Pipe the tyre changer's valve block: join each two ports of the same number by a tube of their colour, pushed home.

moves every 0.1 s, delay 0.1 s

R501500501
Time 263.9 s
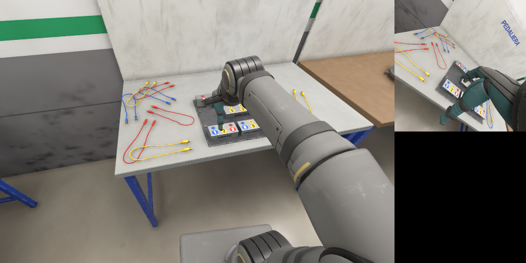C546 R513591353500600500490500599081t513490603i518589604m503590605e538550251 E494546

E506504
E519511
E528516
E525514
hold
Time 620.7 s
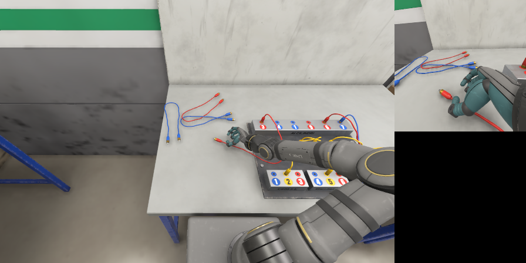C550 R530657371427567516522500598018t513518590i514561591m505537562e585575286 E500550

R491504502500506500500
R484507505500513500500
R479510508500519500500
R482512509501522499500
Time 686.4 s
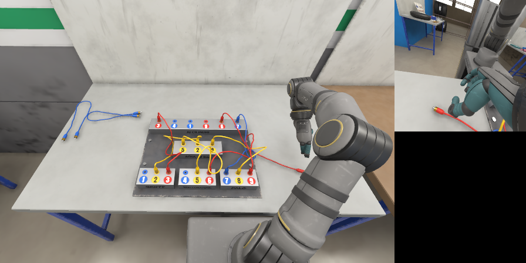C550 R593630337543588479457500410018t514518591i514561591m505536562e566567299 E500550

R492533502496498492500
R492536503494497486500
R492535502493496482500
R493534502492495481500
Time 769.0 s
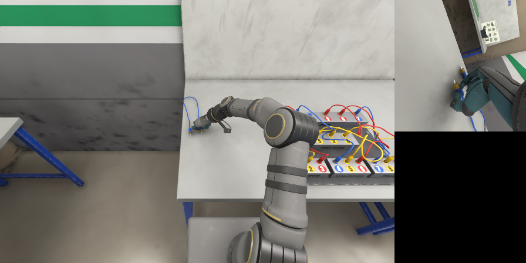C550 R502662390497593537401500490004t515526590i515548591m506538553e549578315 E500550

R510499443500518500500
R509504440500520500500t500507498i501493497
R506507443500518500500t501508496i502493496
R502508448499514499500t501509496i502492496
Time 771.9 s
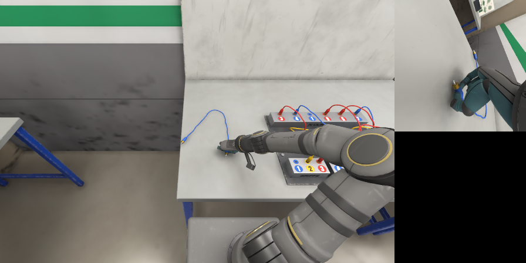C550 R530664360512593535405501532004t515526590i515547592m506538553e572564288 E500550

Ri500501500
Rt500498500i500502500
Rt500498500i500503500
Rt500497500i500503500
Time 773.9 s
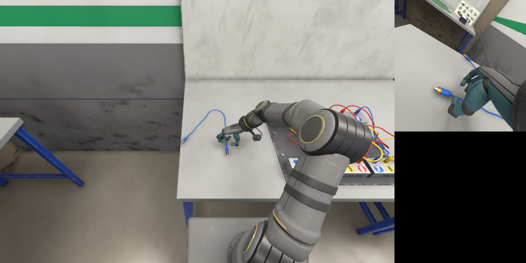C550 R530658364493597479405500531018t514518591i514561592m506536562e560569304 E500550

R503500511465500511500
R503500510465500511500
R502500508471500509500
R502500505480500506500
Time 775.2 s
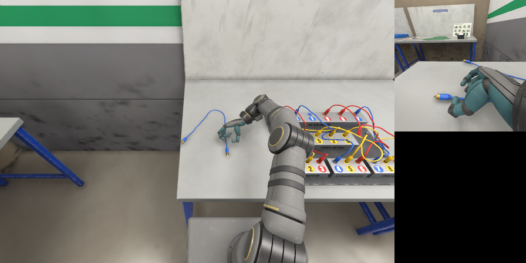C550 R531658365483570431403500525018t514518591i514561592m506536562e558597322 E500550

R494510482503479500500
R494513484504480500500
R496515488503485500500
R498515492
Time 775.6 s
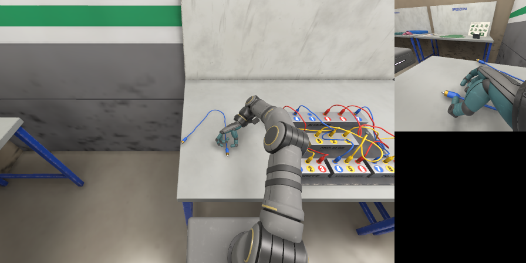C550 R529661360498573431400500503018t514518591i514561592m506536562e555597323 E500550

R500512496
hold
hold
Rt500502500i500497500
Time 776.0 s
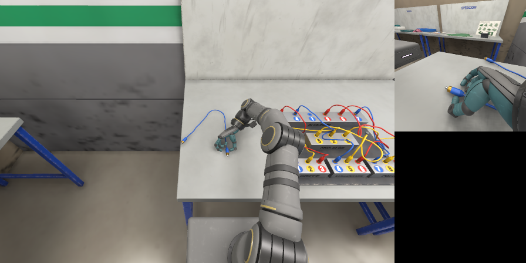C550 R529664359501573432400500498018t514518591i514560592m506536562e555598323 E500550

Rt500504500i501495500
hold
Rt500504500i501495500
Ri500495500
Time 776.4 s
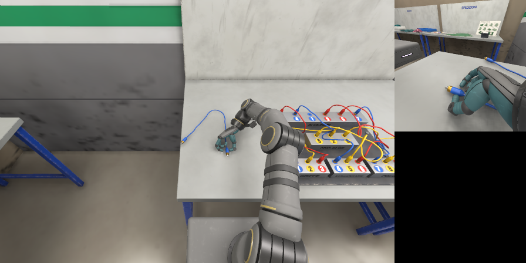C550 R529665359501573432400500498013t515521591i515556591m506536562e554598323 E500550

Rt499503500
Rt499503500i500495500
Rt499503500i500496501
Rt499504500i500496501
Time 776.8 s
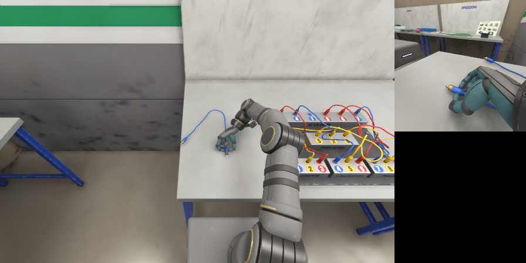C550 R529665359501573432400500498007t515524591i515551591m506536562e554598323 E500550

Ri500495500
Rt499499500i500499500
Rt500504498i501495497m500500499
Rt501509496i502491495m500500497
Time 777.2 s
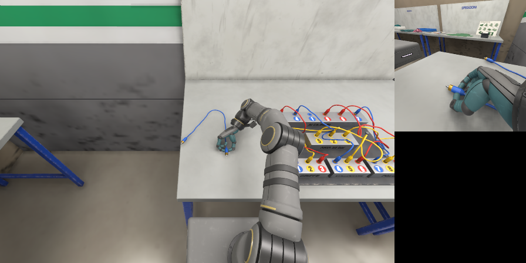C550 R529665359501573432400500498005t515525591i515548592m506536562e555598323 E500550

Rt501513494i503488493
R500498500t501510496i502491495m500500497
R500490500t500509496i502492496m500500497
R500479500t500508497i501493497
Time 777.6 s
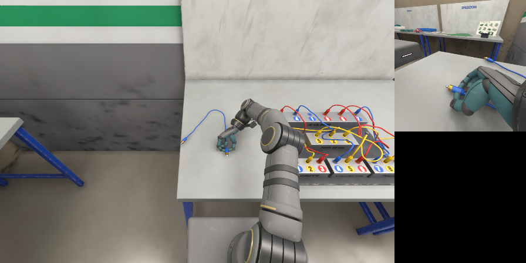C550 R529665359501573432400500498003t515526590i516547591m506537559e555598323 E500550

R500467500t500505498i500494497m500500497
R500461500
R500469500t501506498m500500497
R501481500
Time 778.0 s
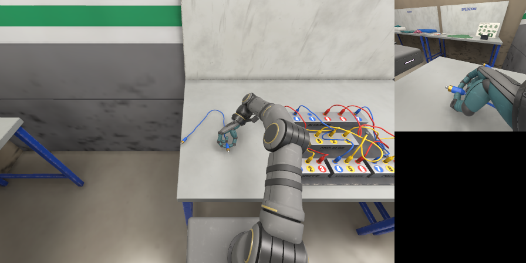C550 R529655359501574432400500498003t514526590i516547592m506537556e555593322 E500550

hold
Rm500501498
hold
hold
R500490505509505500500
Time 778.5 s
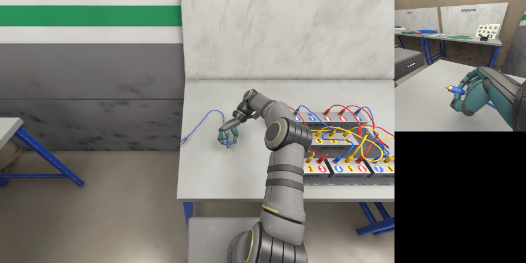C550 R529652359501573432400500498004t515526590i516547592m506538553e555591321 E500550

R499480510518509499500
R499473514527513499500
R498472514532515498500
R499474513533516497500
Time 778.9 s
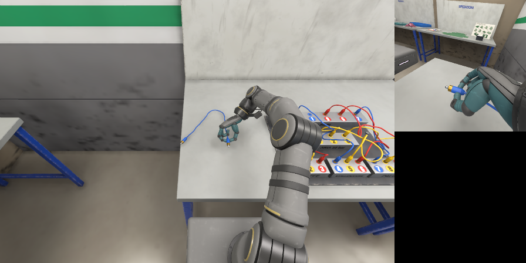C550 R528648361497582443400500505004t515526590i516547592m506538553e556583317 E500550

R498475512534516495500
R498477512533516494500
R498478512533516493500
R498480512533516491500
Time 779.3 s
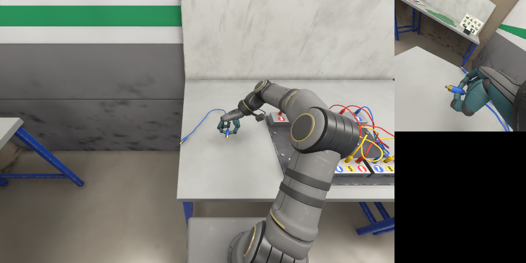C550 R528641367494597476402500522004t515526590i516547592m506538553e557566303 E500550

R497481512533516490500
R497482513532516489500
R496483513531516487500
R496483515531516486500
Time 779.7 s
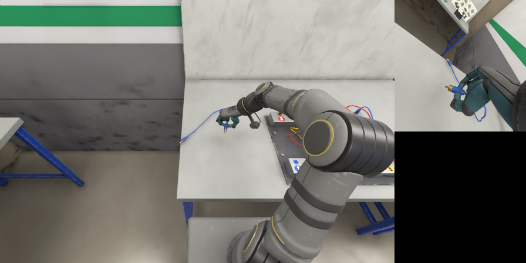C550 R527635372503599511407498537004t515526590i516547592m506538553e552555289 E500550

R496484516530515485500
R497485516528514485500
R497487516525513486500
R498491515521512486500
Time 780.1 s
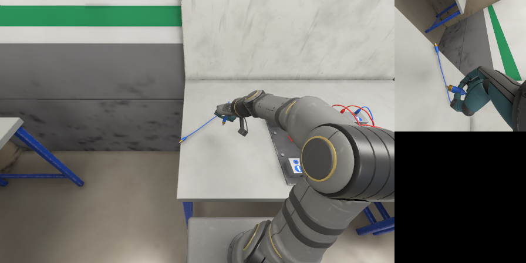C550 R526629378524587543415497553004t515526590i516547592m506538553e544549278 E500550

R498490517519512485500
R498488519519512485500
R497487517516509489500
R497488512
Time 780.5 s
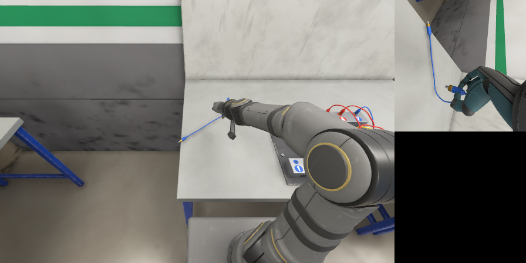C550 R526627383540574553421499561004t515526590i516547592m506538553e547550279 E500550

hold
hold
hold
R501500501501500500500
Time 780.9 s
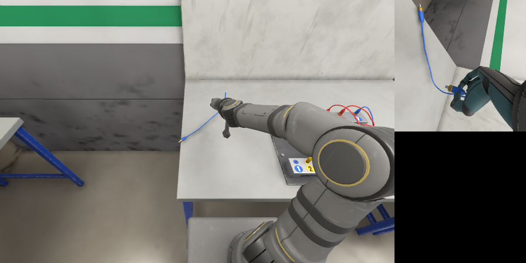C550 R525624386547567558424497565004t515526590i516547592m506538553e551551281 E500550

hold
hold
hold
hold
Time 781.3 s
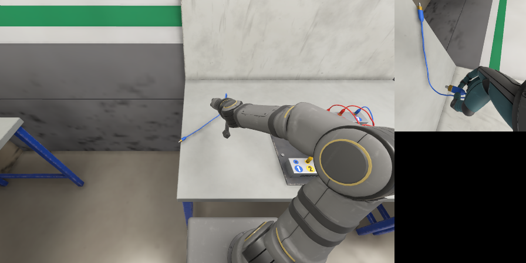C550 R525624386547566559424496565004t515526590i516547592m506538553e552552281 E500550

B497496500
B492489500
B485479500
B478469500
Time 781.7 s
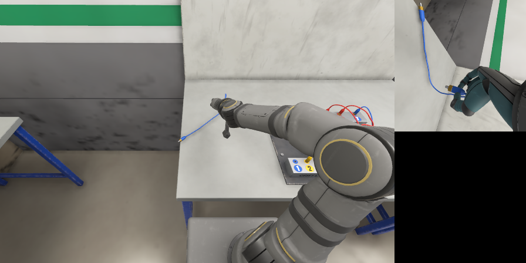C550 R525624386547566559424497565004t515526590i516547592m506538553e552552280 E500550

B471461500
B466454500
B463449500
B461445500
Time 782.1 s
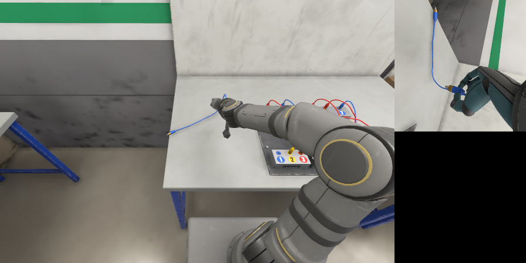C550 R525624386547566559424496565004t515526590i516547592m506538553e555552279 E500550

B459443500
B458443500
B460446500
B463450500
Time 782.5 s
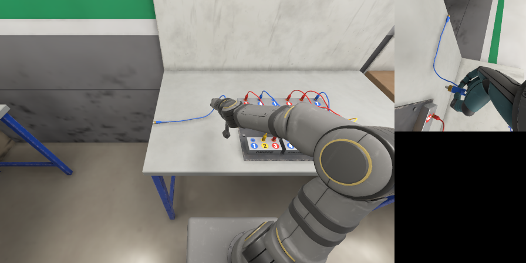C550 R525624386547566559424496565004t515526590i516547592m506538553e551552281 E500550

B467455500
B472461500
B478469500
B485479500
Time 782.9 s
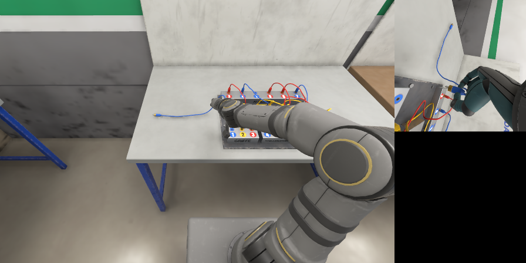C550 R525624386547566559424496565004t515526590i516547592m506538553e551552281 E500550

B492489500
hold
hold
hold
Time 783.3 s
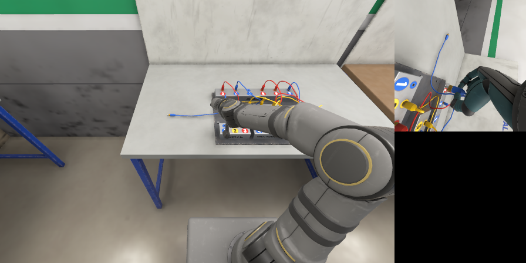C550 R525624386547566559424496565004t515526590i516547592m506538553e551552281 E500550

hold
R502502500
R506512503500500499500
R511525505501500499500
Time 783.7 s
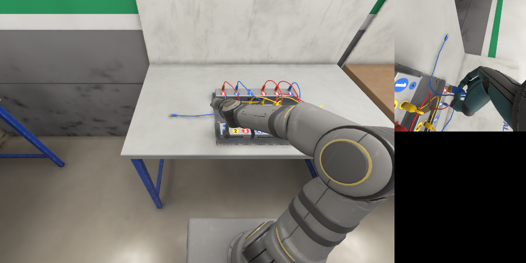C550 R525624386547566559424496565004t515526590i516547592m506538553e552552281 E500550

R515538507501500498500
R516545507501500498500e540531533
R511544505501500498500
R506538503
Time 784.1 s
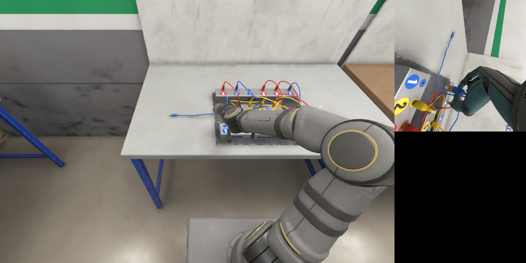C550 R529633387548565559424497565004t515526590i516547592m506538553e560557288 E500550

R502526501
hold
hold
R501501500
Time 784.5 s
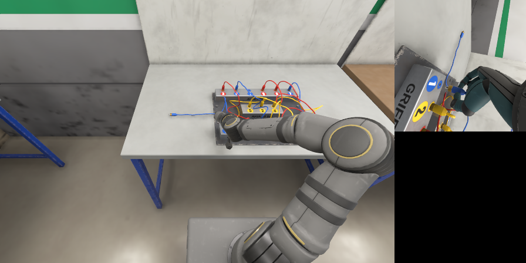C550 R530643388549564560424498565004t515526590i516547592m506538553e567565295 E500550

hold
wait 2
R500501501499500502500
R501503501499500503500
R501504501498500504500
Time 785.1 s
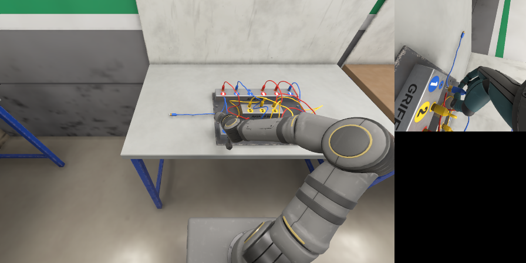C550 R530643388548564560424498565004t515526590i516547592m506538553e567565295 E500550

R501504500498500504500
R501504500
R500505500
R500505500
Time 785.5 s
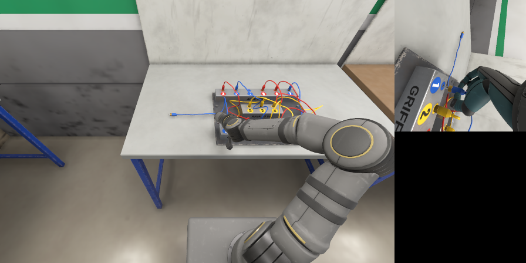C550 R531645388546567558424496565004t515526590i516547592m506538553e568566295 E500550

R500505500
R501505500
R501504500
R501504500i501493497
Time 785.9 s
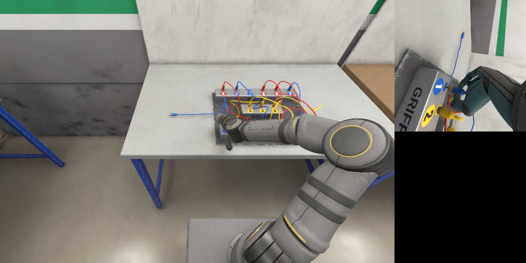C550 R530646388546567558424495565004t514526590i516547592m506538553e569567296 E500550

Rt501508497i501492496
Rt501509496i501491495
Rt502510496i502490495
Rt502511496i502489494
